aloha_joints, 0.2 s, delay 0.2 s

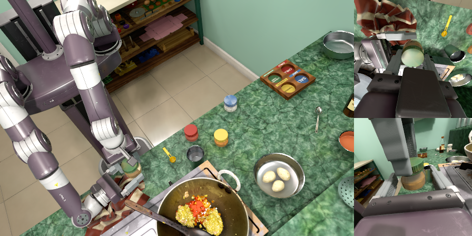R joints 2 89 32 24 -100 -96 -146, 483 14 193, -17 99 -1, 99 17 0, 86. L joints -22 41 28 75 0 35 -160, 480 15 231, 0 -1 -100, 4 100 -1, 57. Torso joints 906. Base. Camera 1006 29 1050, -56 22 -80, 55 82 -16
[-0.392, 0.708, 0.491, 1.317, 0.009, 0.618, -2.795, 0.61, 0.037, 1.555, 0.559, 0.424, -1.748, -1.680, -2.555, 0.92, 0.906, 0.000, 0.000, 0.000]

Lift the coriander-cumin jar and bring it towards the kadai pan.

[-0.393, 0.706, 0.492, 1.318, 0.008, 0.618, -2.792, 0.51, 0.032, 1.554, 0.562, 0.425, -1.743, -1.676, -2.557, 0.92, 0.906, 0.000, 0.000, 0.000]
